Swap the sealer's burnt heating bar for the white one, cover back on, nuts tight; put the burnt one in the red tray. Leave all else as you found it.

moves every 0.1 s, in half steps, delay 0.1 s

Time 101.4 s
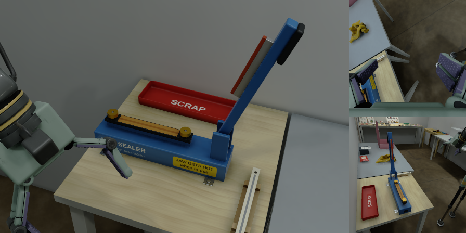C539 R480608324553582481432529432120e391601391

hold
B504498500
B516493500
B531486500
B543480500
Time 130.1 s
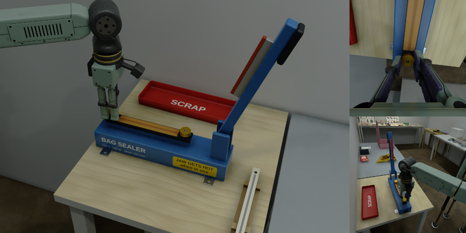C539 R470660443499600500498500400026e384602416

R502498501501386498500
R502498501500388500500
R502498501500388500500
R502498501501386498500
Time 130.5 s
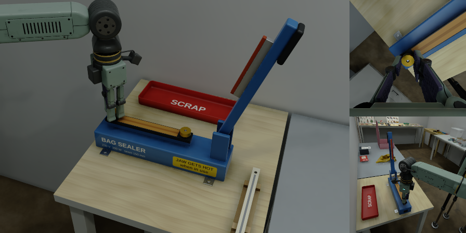C539 R470660443500600499572500431026e385597415

R502498501501386498500e502480494
R502498501500388500500
R502498501500388500500e502502501
R502498501500384500500
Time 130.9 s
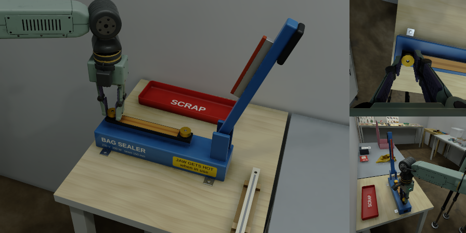C539 R470660443500600500600500505026e385594414

R500498503500384500500e501496498
R500498503502384501500e502502501
R500498503502384501500
R500498503500384500500e502488497
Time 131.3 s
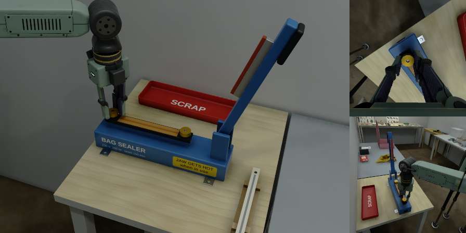C539 R470660443500600500564500577026e385594413

R500498503500394500500
R500498503500430500500
R499498502500470500510
R499498502500492500509
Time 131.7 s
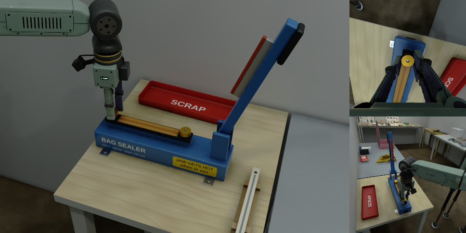C539 R470660443500600500508500600026e385591413

hold
hold
hold
hold
hold
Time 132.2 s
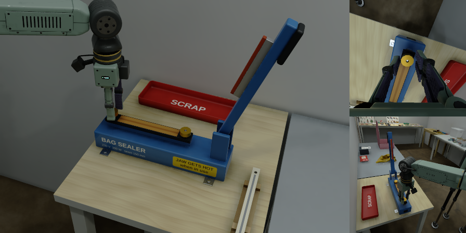C539 R470660443500600500506500600035e385591412

R500500500500544500500
R500500500500590500500
R500502500500608500500
R500502500500610500500
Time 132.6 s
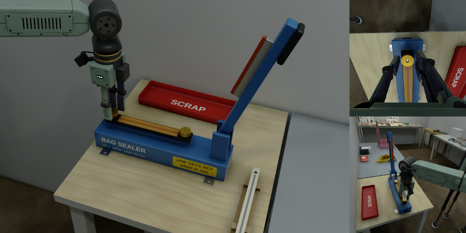C539 R470660443500600500553500585035e385594414

R500500500500612500500
R500500500502614501500
R502500501501614498500
R500502500500612500500
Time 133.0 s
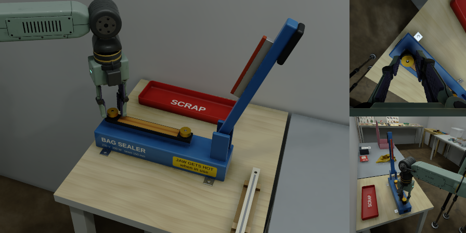C539 R470660443500600500598500519035e384599415

R500500500500610500500
R501500498500610500500
R500500500500610500500e498528506
R500500500500610500500
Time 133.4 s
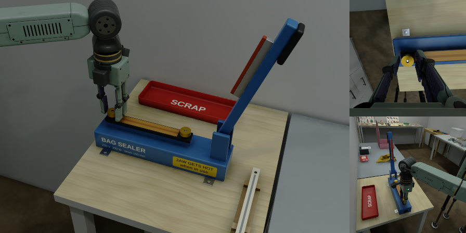C539 R470660443500600500582500443035e384604416

R500502500500612500500
R500500500500612500500
R500500500500610500500
R500500500500610500500
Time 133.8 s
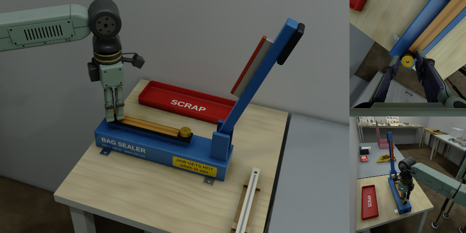C539 R470660443500600499516499401035e384608417

R500502500500612500500
R500500500501612498500
R500500500501612498500
R500500500502612501500
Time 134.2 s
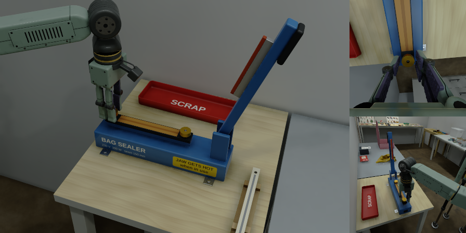C539 R470660443500600500440500420035e384611418

R500502500502612501500
R500500500500610500500
R500500500500610500500e505516503
R500500500500612500500e500500500
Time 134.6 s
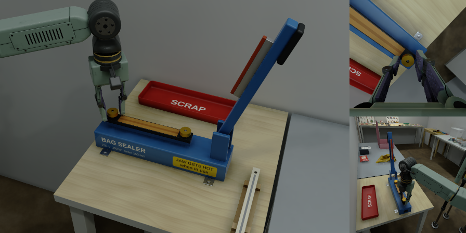C539 R470660443500600500401500488035e385614418

R500502500500612500500e501484498
R500500500502604501484
R500500500500568500500
R500500500500528500500
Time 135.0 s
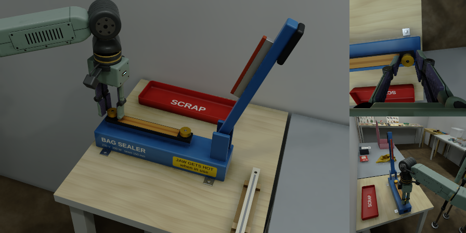C539 R470661443500600500416500554029e384613418

hold
hold
hold
hold
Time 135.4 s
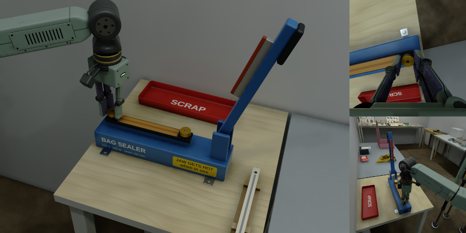C539 R470661443500600500417500556026e384613418

R500498500500454500490
R500498500500410500500
R500498500500390500500
R500498500500386500500
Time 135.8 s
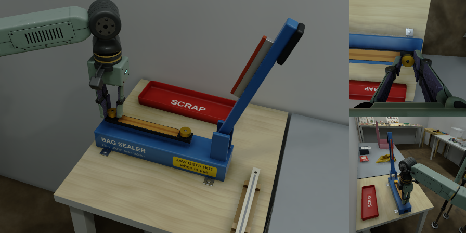C539 R470661443500600500400500508026e384611418

R500498500500386500500
R500498500500388500500
R500498500500388500500
R500498500500386500500
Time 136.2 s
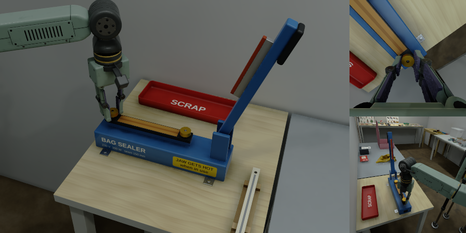C539 R470661443500600500426500433026e384607417

R500498500500386500500
R502498501498386499500
R502498501500388500500
R502498501500388500500
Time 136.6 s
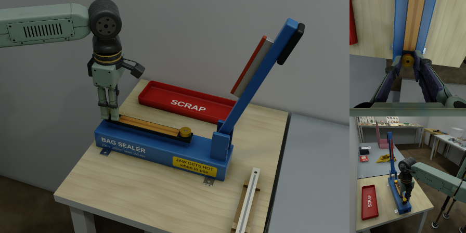C539 R470661443500600500499500400026e384602416

R502498501500388500500
R502498501501386498500
R502498501501388498500
R502498501500388500500
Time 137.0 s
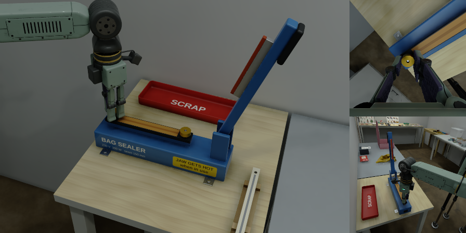C539 R470661443500600500572500431026e384597415

R502498501500386500500
R502498501501392498500e502482494
R502498501501414498500e499506502
R502498501500440500500e498518506
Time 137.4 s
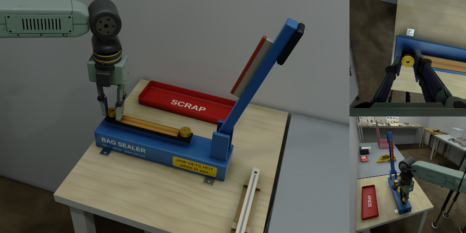C539 R470660443500600500600500498026e385594414

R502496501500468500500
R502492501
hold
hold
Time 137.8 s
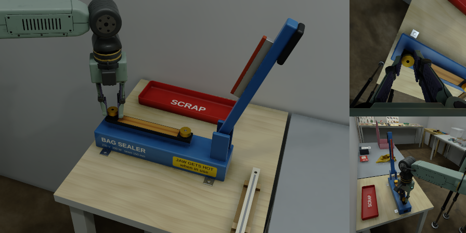C539 R470659443500600500599500513026e385595414

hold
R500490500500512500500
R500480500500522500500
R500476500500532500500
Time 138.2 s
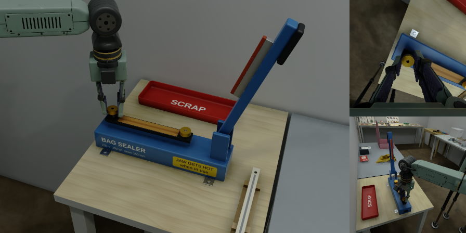C539 R470657443500600500600500505027e385595414

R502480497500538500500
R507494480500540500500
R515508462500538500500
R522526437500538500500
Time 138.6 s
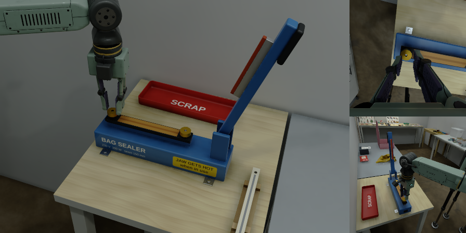C539 R472656439500600500597500478019e385595414

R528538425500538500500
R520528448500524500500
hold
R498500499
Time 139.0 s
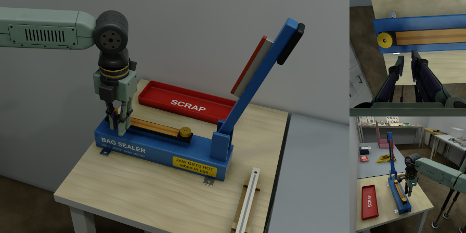C539 R476661429500600500592500461016e386597415

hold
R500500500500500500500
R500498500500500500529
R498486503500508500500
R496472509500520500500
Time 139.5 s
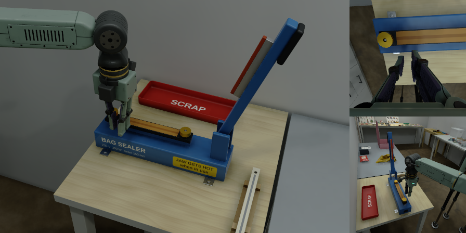C539 R475660429500600500592500460017e386597415

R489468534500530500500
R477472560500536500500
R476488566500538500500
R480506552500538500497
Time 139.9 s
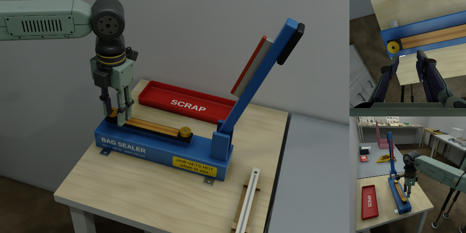C539 R472654437500600500581500441045e384598415

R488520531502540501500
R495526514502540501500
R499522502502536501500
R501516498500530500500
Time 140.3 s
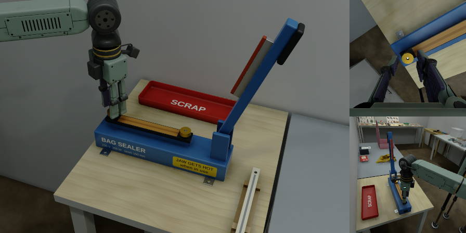C539 R470658443500600500561500421041e384602416

R500510500500520500500
R500506500500512500500
R500504500500506500500
hold
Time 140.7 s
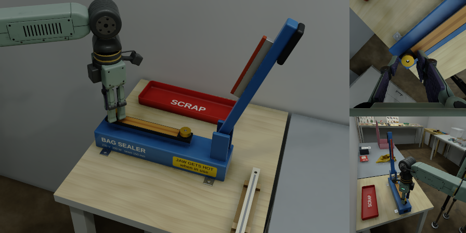C539 R470660443500600500549500413041e384603416

R500500500
hold
R500500500500500500479
hold
R500500500501498498500
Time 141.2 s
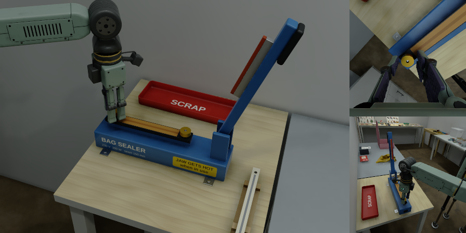C539 R470660443500600500549500413035e384603416

hold
hold
R500500500500480500490
R500498500500462500500
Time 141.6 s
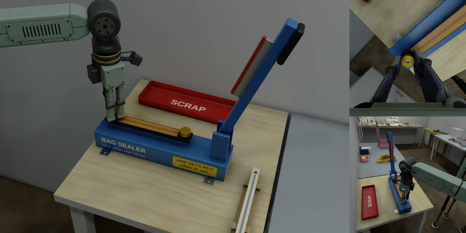C539 R470660443500600500554500416026e384603416

R500496500500470500500
R500492500500486500500
hold
hold
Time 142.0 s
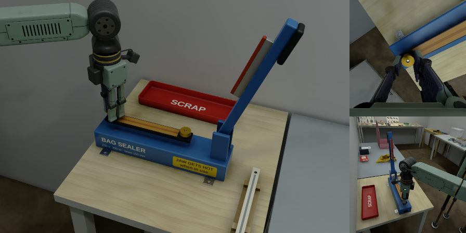C539 R470660443500600500565500424026e384602416

R501496498
R500506500
hold
R500502500
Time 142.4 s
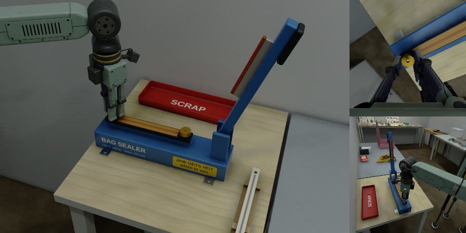C539 R470660443500600501565500424026e384602416

hold
hold
R500500500500462500500
R500500500500422500500
R500500500500404500500
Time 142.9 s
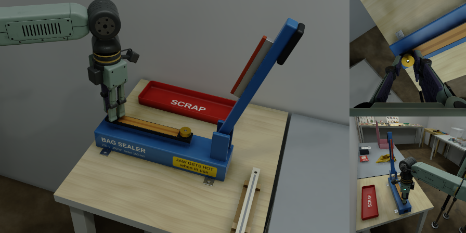C539 R470660443500600500578500437026e384600415

R500500500500404500500
R500498500500404500500
R500498500500410500500e502486497
R500496500500444500500
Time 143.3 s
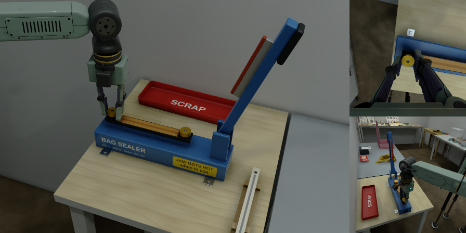C539 R470660443500600500600500501026e385596414

R500494500500478500500
R500494500
hold
hold
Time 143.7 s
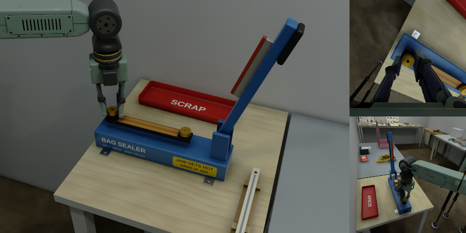C539 R470659443500600500598500519026e385595414

hold
R500490500500510500500
R500482500500522500500
R500476500500532500500
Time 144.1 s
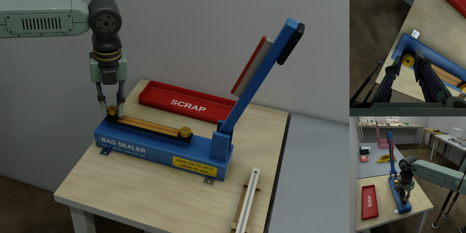C539 R470657443500600501599500511026e385595414

R501480496500536500500
R508488479500538500500
R515500457500540500500
R525514430500540500500
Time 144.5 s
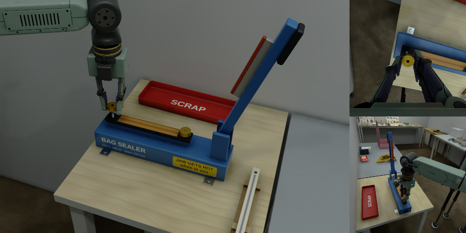C539 R472655438500600501599500484026e385595414

R533528411500538500500
R535542405500538500500
R532556410497540500500
R525570430498540499500
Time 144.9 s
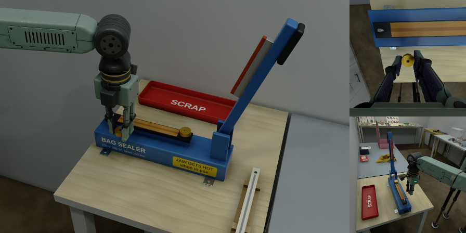C539 R478663420500600501590501457026e388598416

R518580449498540499500
R511572471498540499500
R505556486500538500500
R500536497500534500500
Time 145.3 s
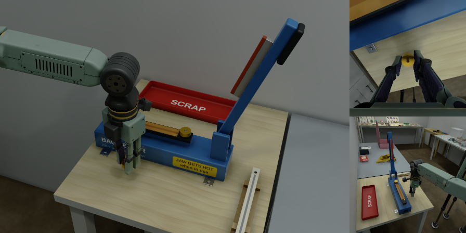C539 R481678412500600500574500433026e392605419

R500524500500528500500
R500514503500518500500
R500508500500512500500
R500504500
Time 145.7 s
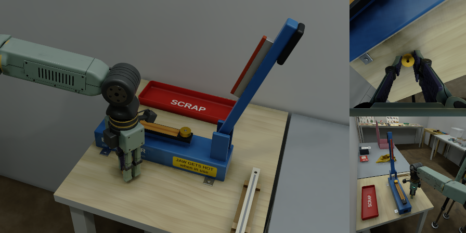C539 R481682412500600500563500422026e392608419

hold
hold
hold
R500500500500500500511
hold
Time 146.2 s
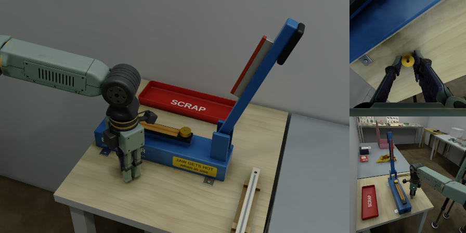C539 R481682412500600500562500422027e392608419

hold
hold
hold
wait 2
R500494500500510500508
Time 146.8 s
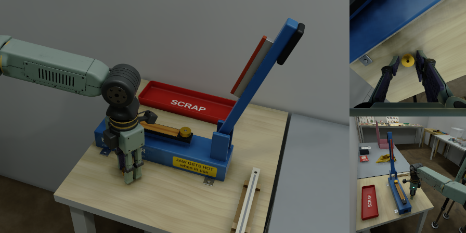C539 R481682412500600500562500421037e392608419

R500486500500520500500
R500478500500528500500
R500470500500534500500
R502460501500538500500
